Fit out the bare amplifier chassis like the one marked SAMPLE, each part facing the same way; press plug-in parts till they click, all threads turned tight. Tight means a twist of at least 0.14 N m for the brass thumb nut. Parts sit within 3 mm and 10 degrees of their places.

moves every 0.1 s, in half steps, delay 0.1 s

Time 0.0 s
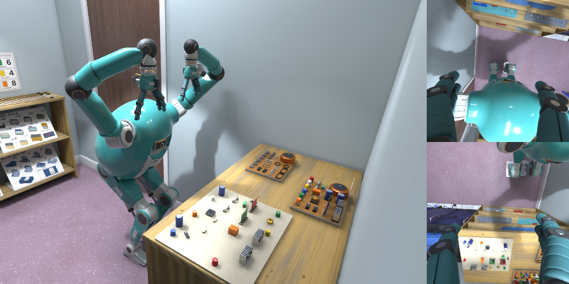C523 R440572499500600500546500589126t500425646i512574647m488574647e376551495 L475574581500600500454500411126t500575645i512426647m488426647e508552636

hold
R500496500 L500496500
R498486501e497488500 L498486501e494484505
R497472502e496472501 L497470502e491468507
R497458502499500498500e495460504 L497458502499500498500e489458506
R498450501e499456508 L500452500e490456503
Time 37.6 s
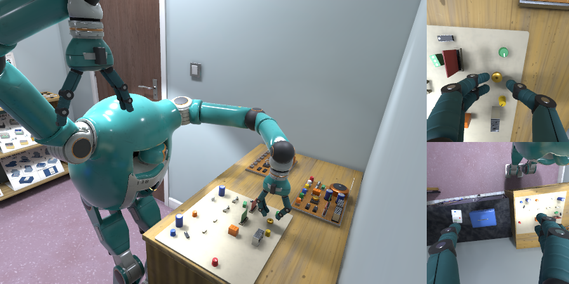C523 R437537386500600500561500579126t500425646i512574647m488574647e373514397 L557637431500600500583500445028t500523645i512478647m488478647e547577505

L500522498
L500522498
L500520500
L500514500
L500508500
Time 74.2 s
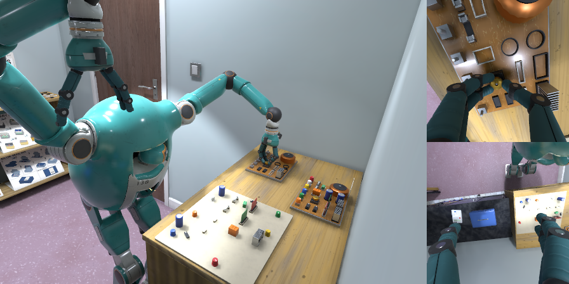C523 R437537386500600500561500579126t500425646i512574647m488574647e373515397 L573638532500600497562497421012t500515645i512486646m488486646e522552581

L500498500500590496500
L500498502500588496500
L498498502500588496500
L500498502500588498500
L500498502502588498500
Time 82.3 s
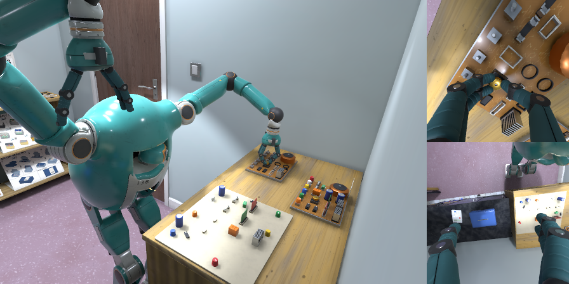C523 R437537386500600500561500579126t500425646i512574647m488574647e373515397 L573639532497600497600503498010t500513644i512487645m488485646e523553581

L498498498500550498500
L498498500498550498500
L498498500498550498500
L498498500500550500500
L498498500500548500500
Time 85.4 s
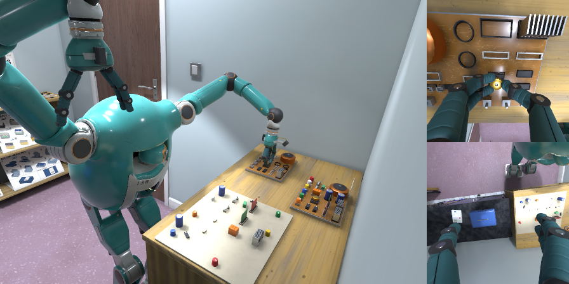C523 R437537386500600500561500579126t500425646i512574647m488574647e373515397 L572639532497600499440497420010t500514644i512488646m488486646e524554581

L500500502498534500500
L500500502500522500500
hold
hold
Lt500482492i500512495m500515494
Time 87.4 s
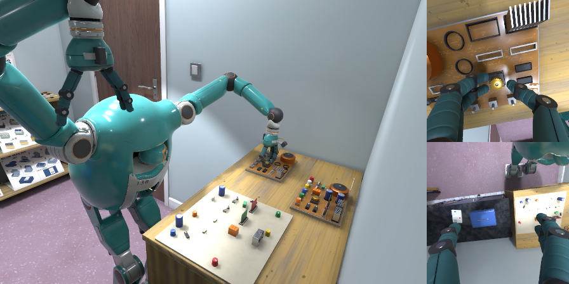C523 R437537386500600500561500579126t500425646i512574647m488574647e373515397 L572639532497600499425497434030t500524645i512476647m488477646e524554581

L497462472500506498500
L496458447500510498500t500497501i500505500m500503501
L493468417500514500500t500496501m500504501
L492484390500518500500t500496500
L492496378500520498500t500496499i500503499m500503499
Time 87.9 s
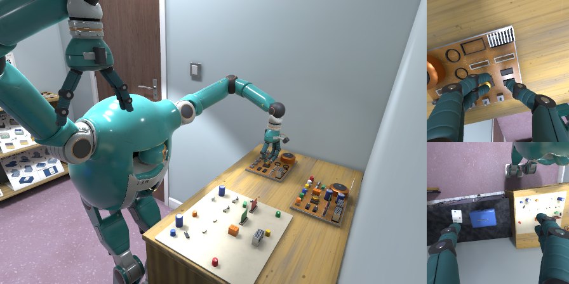C523 R437537386500600500561500579126t500425646i512574647m488574647e373515397 L571630521498600499421497439026t500522646i512480647m488479647e528560579

L490502376500522498500t500499500i500501500m500502500e568590417
L490506378500522498500
L490506378500522498500
L488506378500520500500
L488506378500520498500
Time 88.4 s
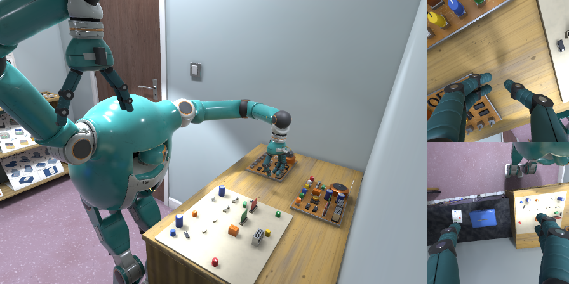C523 R437537386500600500561500579126t500425646i512574647m488574647e373515397 L569630487499600500410499457021t500520646i512482647m488482647e545583557

L490506378500522498500e521518386
L490506380500522498500e513498389
L490506390498520498500e505496400
L493510407498516498500
L494510427500512498500
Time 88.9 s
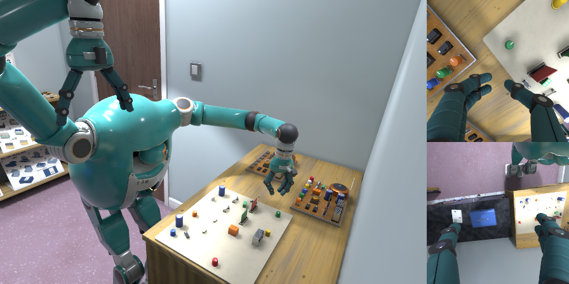C523 R437537386500600500561500579126t500425646i512574647m488574647e373514397 L566632455499600500403500475021t500520646i512482647m488482647e550588526

L494508443500510498500
L496510463498506500500
L499510478498504500500
L501510488
L499508494
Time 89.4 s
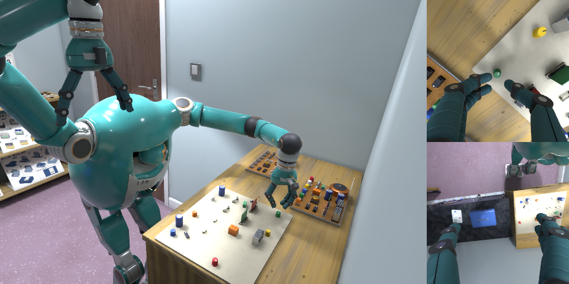C523 R437537386500600500561500579126t500425646i512574647m488574647e373514397 L565635441500600500401500483021t500520646i512482647m488482647e548589512

hold
hold
hold
hold
hold
L500510502500502500500
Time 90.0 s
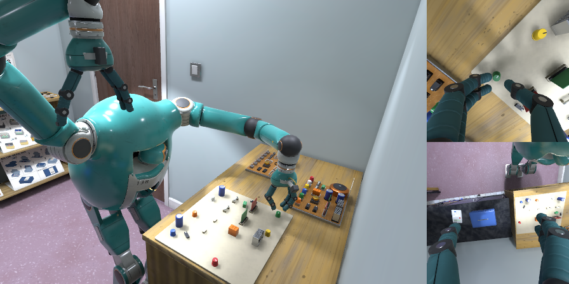C523 R437537386500600500561500579126t500425646i512574647m488574647e373514397 L565636440500600500401500483021t500520646i512482647m488482647e548589512

L502518502500504500500
L502524502
L500524500500502502500
L498520500
L500514500
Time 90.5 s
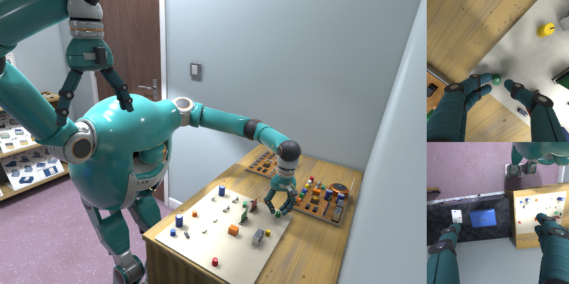C523 R437537386500600500561500579126t500425646i512574647m488574647e373514397 L565641441499600500401499485021t500520646i512482647m488482647e548591512

L500510500
L500506500t500495500i500505500m500505500
Lt500494500m500506500
Lt500494500i500506500m500506500
Lt500494500i500506500m500506500
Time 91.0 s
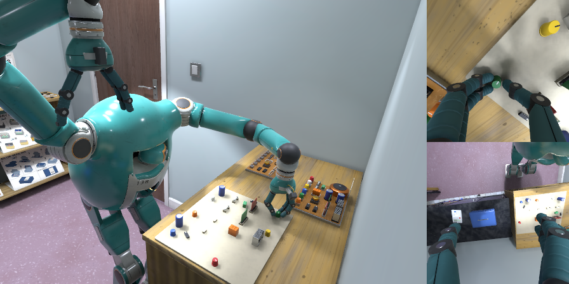C523 R437537386500600500561500579126t500425646i512574647m488574647e373514397 L565643441499600500401499485013t500515646i512485647m488486647e548592513

Lt500494500i500506500m500506500
Lt500498499i500502499m500502499
Lt500492496i500506497m500506497
Lt500486493i500510495m500511495
Lt500482491i500513494m500514494
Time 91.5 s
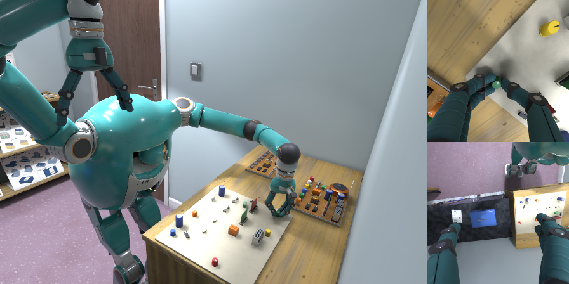C523 R437537386500600500561500579126t500425646i512574647m488574647e373514397 L565643441499600500401499485007t500513646i512489647m488489647e548592513

hold
Lm500514494
hold
Li500512495
L500500502
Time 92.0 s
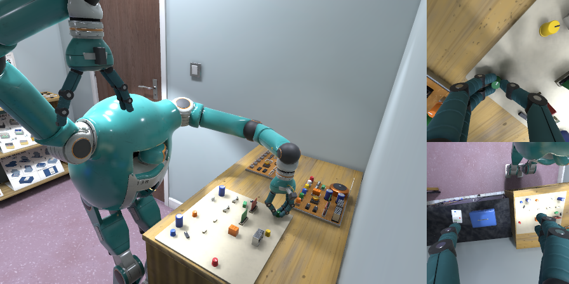C523 R437537386500600500561500579126t500425646i512574647m488574647e373514397 L565643441499600500401499485004t500511645i512490646m488489647e548592513

L501492508502498500500
L500484520502492498500
L497480542500482498500
L495480566500472500500
L496482592502462500500
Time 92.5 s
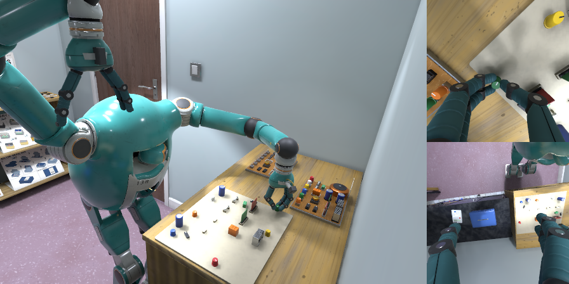C523 R437537385500600500561500579126t500425646i512574647m488574647e373514397 L565639448500600501403500476005t500511645i512489646m488489647e549591517

L493484610502454500500
L493488618502450500500
L493488618504450500500
L493488618504450500500
L493486618502450500500
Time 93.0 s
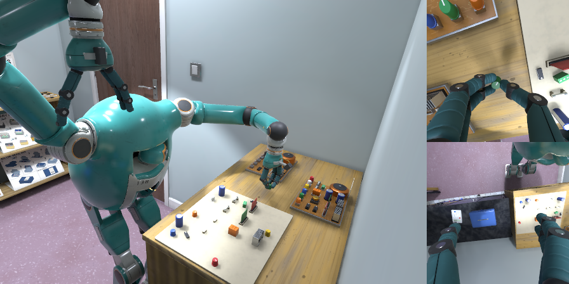C523 R437537386500600500561500579126t500425646i512574647m488574647e373514397 L563635478501600503423502437005t500511645i512489646m488489647e548587545

L495486618502450500500
L495488618502450500500
L493488618502450498500
L493488616504450498500
L494490606504456498500
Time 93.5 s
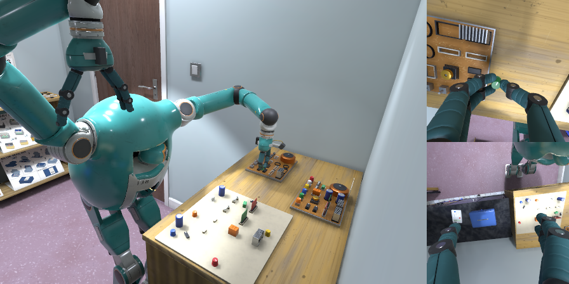C523 R437537386500600500561500579126t500425646i512574647m488574647e373514397 L561632510501600505460505408005t500511645i512489646m488489647e534569574

L495492594502462498500
L496496574500468498500
L498500556500476498500
L497506540502484500500e475478507
L499508526502490500500
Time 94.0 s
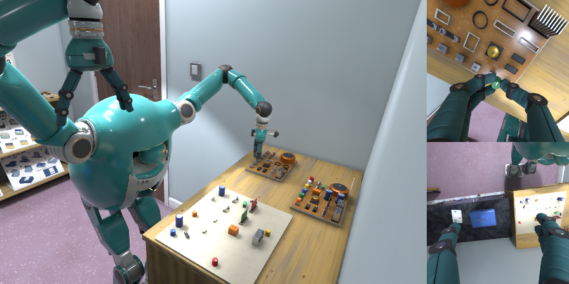C523 R437537386500600500561500579126t500425646i512574647m488574647e373514397 L559631531501600507490507401005t500511645i512489646m488489647e517545582

L499506512t500485493m500515493
L499504506500498500500
hold
hold
hold
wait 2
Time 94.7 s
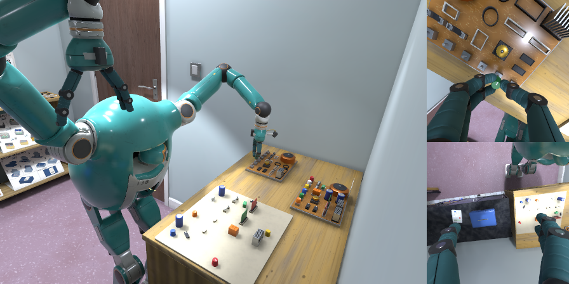C523 R437537386500600500561500579126t500425646i512574647m488574647e373515397 L559632534500600507494507400005t500511645i512489646m488489647e515544583

L500504500498510504500
L500510500493518505500
L500512500493516505500
L500510500498510502500
L500510500
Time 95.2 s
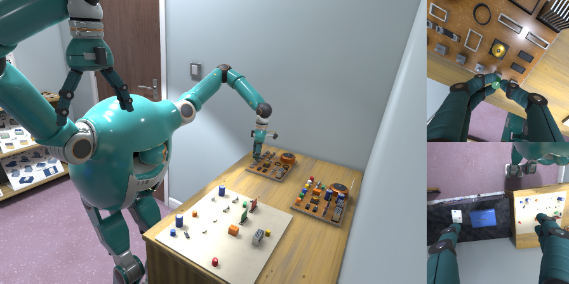C523 R437537386500600500561500579126t500425646i512574647m488574647e373515397 L559634534498600503485503401005t500511645i512489646m488489647e516544583

L500508500
L500508500
L500510500
L500510500
L500510500
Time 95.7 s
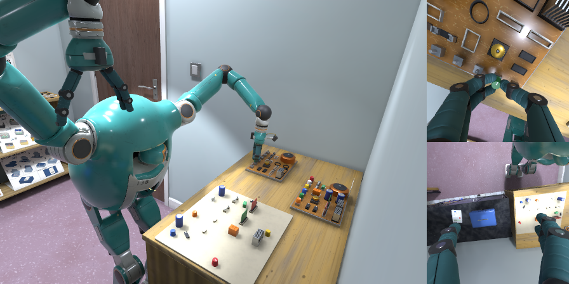C523 R437537386500600500561500579126t500425646i512574647m488574647e373515397 L559636534498600504483503402005t500511645i512489646m488489646e517545583

L500510500
L500510500
L500514500
L500518500500500502500
L500520500
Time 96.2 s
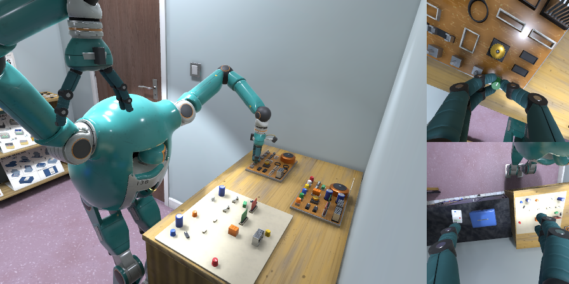C523 R437537386500600500561500579126t500425646i512574647m488574647e373515397 L559638534498600504483503402004t500511645i512490646m488490646e517546583

L500522500
L500522500t500484492m500513495
hold
hold
L500514500t500492497i500506498m500507498
L500508500t500500501i500501500m500501500
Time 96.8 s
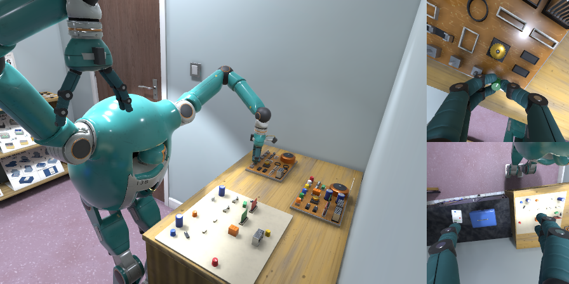C523 R437537386500600500561500579126t500425646i512574647m488574647e373515397 L559639534498600504483503402004t500511645i512490645m488490645e518547582

L500504498t500502500i500499500m500499500
L500500498t500503500i500497500m500497500
L500500498t500503499i500496500m500496500
Lt500504500i500496500m500496500
hold
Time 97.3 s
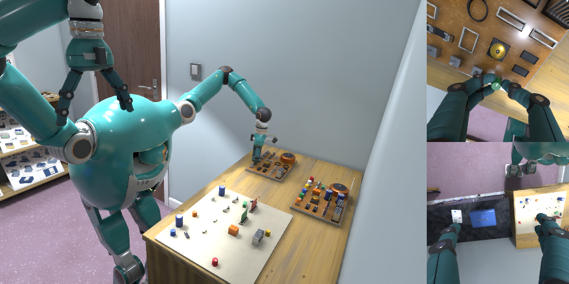C523 R437537386500600500561500579126t500425646i512574647m488574647e373515397 L559638534497600504483503402011t500515645i512487645m488487646e518547582

Li500498500m500498500
L500498500
L500486500t500501500
L498472498500502500500t500501500i500499501m500499500
L489456487500506500500t500501500i500498501
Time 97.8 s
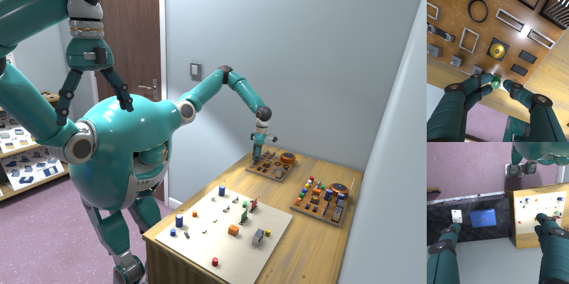C523 R437537386500600500561500579126t500425646i512574647m488574647e373515397 L559636534497600503483503402017t500518645i512484645m488484646e517546582

L477444469498512500500t500505500i500494501m500495501
L459452439498526500500t500506500i500494500m500494500
L440468413498536502500i500495500
L431486402498542502500m500497500
L429498399498542500500
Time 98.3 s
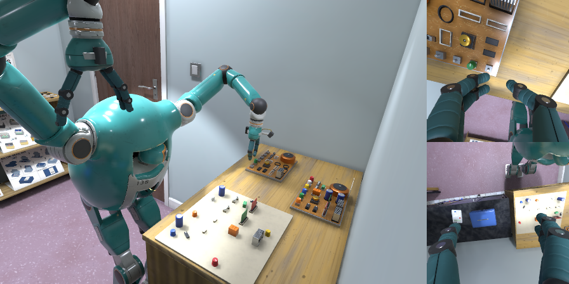C523 R437537386500600500561500579126t500425646i512574647m488574647e373515397 L548625518498600503461502408029t500524645i512478646m488478646e517546582

L429504397498542500500
L429506397498542502500e595620424
L429504397498542502500e586608395
L429504397498542500500
L434508408498538500500
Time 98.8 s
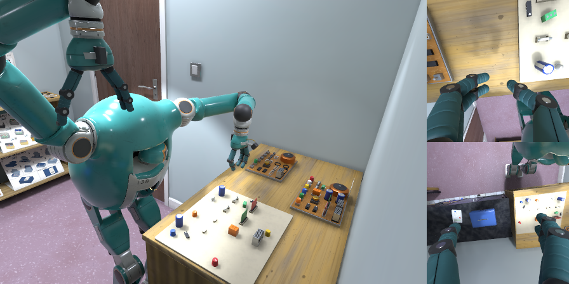C523 R437537386500600499561501579126t500425646i512574647m488574647e373514397 L529626491499600502428500431030t500524645i512477646m488477646e540574566

L441508421498534500500
L453506436498528500500e524522412
L465510452498520502500e513500437
L477510469500514502500e507500458
L486508480498510500500
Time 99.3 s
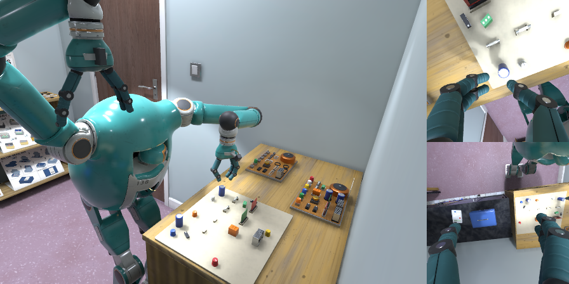C523 R437537385500600500561500579126t500425646i512574647m488574647e373515397 L517628474500600501413500450030t500524645i512477646m488477646e549585538

L493510489
L498508496
hold
L500502500
hold
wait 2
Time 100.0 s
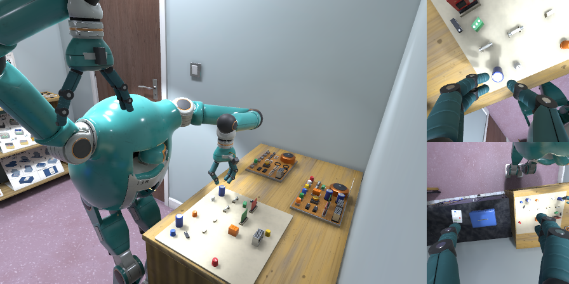C523 R437537386500600500561500579126t500425646i512574647m488574647e373514397 L515630471500600500411500454030t500524645i512477646m488477646e550587535

L498510500
L498522498502502500500
L498530498
L500530498
L500524498
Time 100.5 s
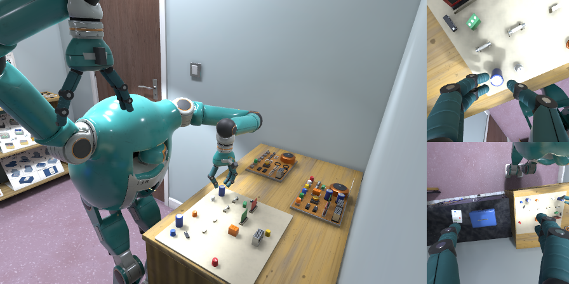C523 R437537386500600500561500579126t500425646i512574647m488574647e373515397 L515634470500600501411500455030t500524645i512477646m488477646e549589534

L500516500
L500510500
L500508500t500496500i500504500m500504500
hold
Lt500496500i500504500m500504500
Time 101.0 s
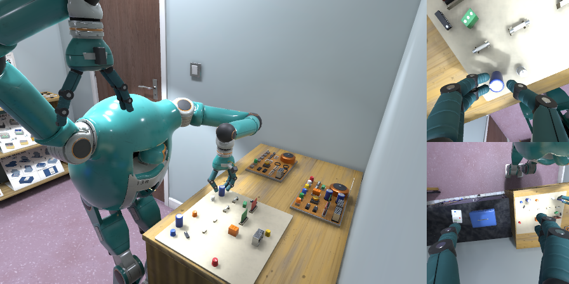C523 R437537386500600500561500579126t500425646i512574647m488574647e373515397 L515638470500600501411500455027t500523645i512479646m488479646e549591535

Lt500496500i500504500m500504500
Lt500496500i500504500m500504500
Lt500496500i500504500m500504500
Lt500501500i500499500m500505500
Lt500497499i500503499m500502499
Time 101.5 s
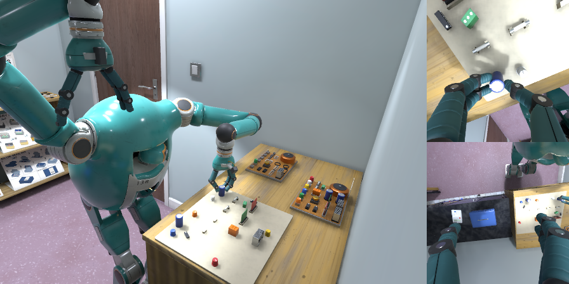C523 R437537386500600500561500579126t500425646i512574647m488574647e373515397 L515638470500600501411500455019t500518646i512482647m488483647e549592535

Lt500489496i500508497m500507497
Lt500482492i500513495m500511495
Lt500486495i500510497m500509497
Lt500487495i500511497m500509497
Li500511496m500510496
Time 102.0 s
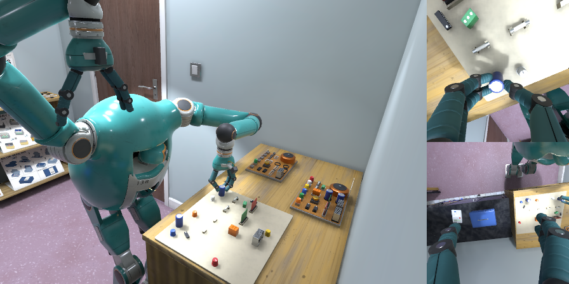C523 R437537386500600500561500579126t500425646i512574647m488574647e373515397 L515638470500600501411500455016t500516645i512483646m488485646e549592535

hold
Lt500487495i500512496m500511496
L502498500t500486494
L507492505500496500500i500512496
L519484514500486500500t500485494m500511496
